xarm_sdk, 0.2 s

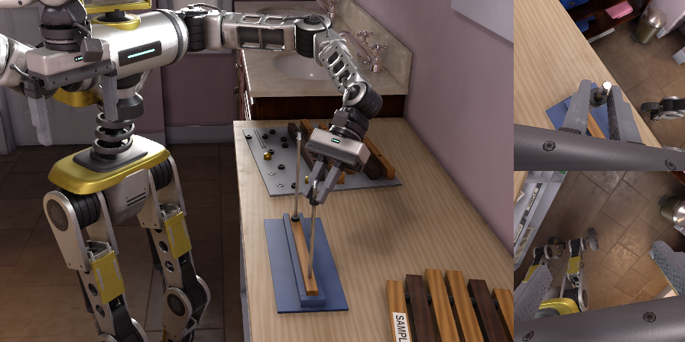R 336 -322 437, 0 0 -100, 0 -100 0, 110. L 546 29 235, -2 -71 -71, -100 2 1, 19. Base. Camera 1054 -799 778, -55 70 -46, 78 62 1
right.set_servo_cartesian([335.6, -321.8, 437.4, -179.9, 0.0, 0.0])
right.set_gripper_position(850)
left.set_servo_cartesian([545.7, 29.0, 234.8, 179.4, -44.9, -90.9])
left.set_gripper_position(148)
base.move(0.0, 0.0, 0.0)

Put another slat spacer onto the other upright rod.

left.set_servo_cartesian([545.7, 29.0, 188.8, 179.5, -44.9, -90.9])
left.set_gripper_position(87)
base.move(-0.1, 0.0, 0.0)
